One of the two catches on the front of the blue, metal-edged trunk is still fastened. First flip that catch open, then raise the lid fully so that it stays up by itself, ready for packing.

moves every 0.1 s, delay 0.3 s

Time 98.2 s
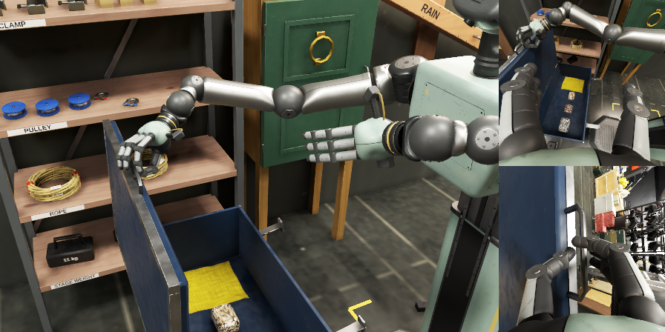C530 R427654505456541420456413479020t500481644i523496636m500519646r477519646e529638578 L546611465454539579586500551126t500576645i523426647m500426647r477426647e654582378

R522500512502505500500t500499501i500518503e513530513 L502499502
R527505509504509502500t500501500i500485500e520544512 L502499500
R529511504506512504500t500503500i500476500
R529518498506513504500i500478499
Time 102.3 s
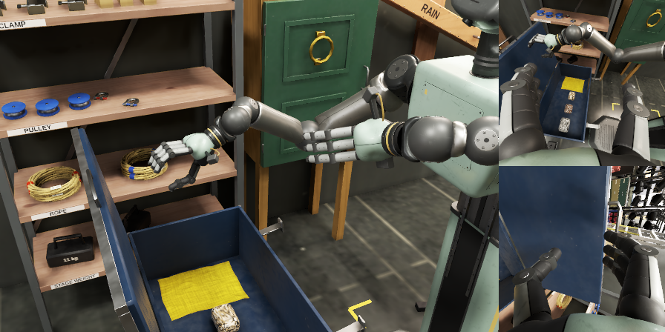C530 R446661512422546458458411481066t500457645i523541647m500541646r477542646e548671589 L546611464454539579586500551126t500576645i523426647m500426647r477426647e654582378

hold
hold
hold
hold
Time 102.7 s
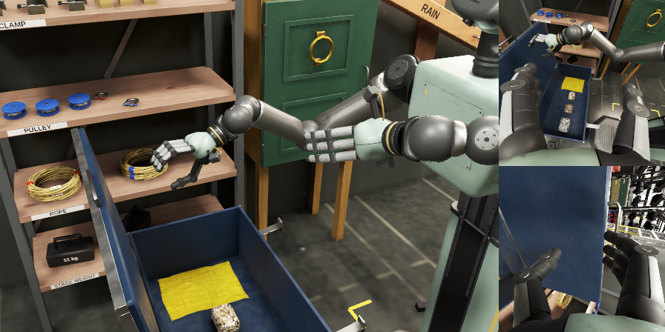C530 R447661513422546458457412481066t500457645i523541647m500541646r477541646e548671589 L546611464454539579586500551126t500576645i523426647m500426647r477426647e654582378

hold
hold
hold
hold
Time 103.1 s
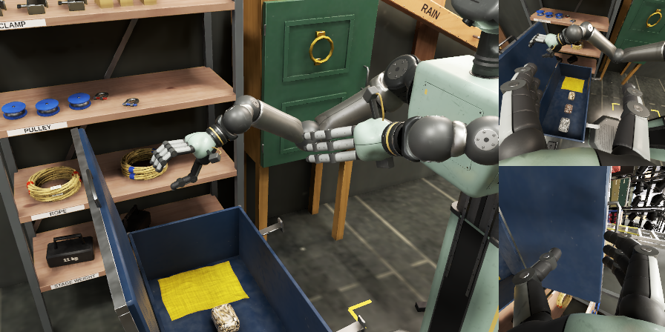C530 R447661513422547458457412481066t500457645i523541647m500541646r477541646e548671589 L546611464454539579586500551126t500576645i523426647m500426647r477426647e654582378

hold
hold
hold
hold
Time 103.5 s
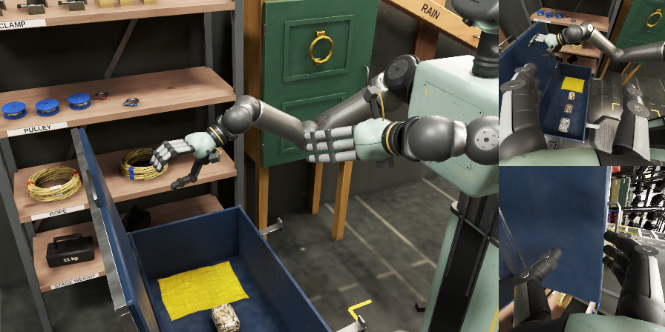C530 R447661513422547458457412481066t500457645i523541647m500541646r477541646e548671589 L546611464454539579586500551126t500576645i523426647m500426647r477426647e654582378

done
